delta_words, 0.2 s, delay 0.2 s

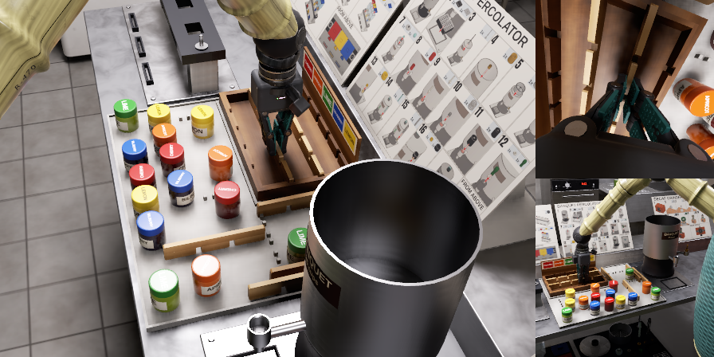R 31 794 929, 0 100 0, -96 0 -28, 7. Camera 842, 2 69 72, 100 -2 0

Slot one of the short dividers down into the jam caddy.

R right 0 open 15
